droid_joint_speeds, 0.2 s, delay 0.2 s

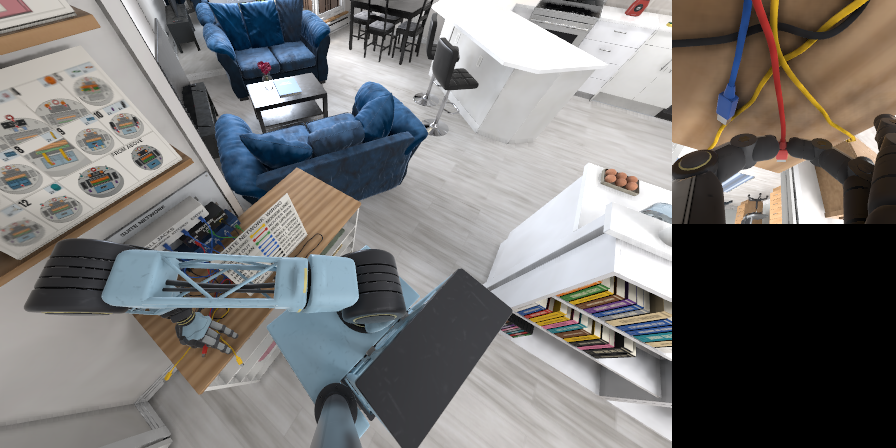R joints -53 70 -10 96 -118 -38 -60, 405 510 848, -37 19 -91, -60 -80 7, 7, tips 0 -18 158, 30 110 169, 0 13 160, -30 104 173. Torso joints 760. Base. Camera -7 158 1898, 41 -35 -84, -65 -76 0

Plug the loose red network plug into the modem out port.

[0.00, -0.01, 0.00, 0.01, 0.00, 0.01, -0.01, 1.00, 0.000, 0.000, 0.000, 0.000, -0.025, 0.010, 0.000, 0.010, 0.005, 0.000, -0.009, 0.002, 0.001, 0.000, 0.000, 0.00]
